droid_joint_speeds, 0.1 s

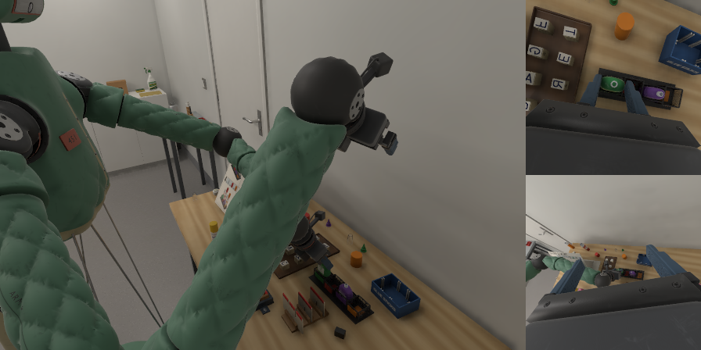R joints 37 46 -1 113 -97 84 1, 766 -385 556, 56 63 -54, 63 -74 -22, 110. L joints 65 8 -93 86 -147 87 101, 790 -169 78, 50 16 -85, 31 -95 0, 42. Torso joints 810. Base. Camera 500 -892 756, 15 89 -44, 98 -20 -7

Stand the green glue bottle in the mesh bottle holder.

[0.00, 0.00, 0.00, 0.00, 0.00, 0.00, 0.00, 0.00, -0.06, -0.01, -0.03, -0.08, -0.05, -0.08, 0.01, 0.64, 0.000, 0.000, 0.000, 0.00]
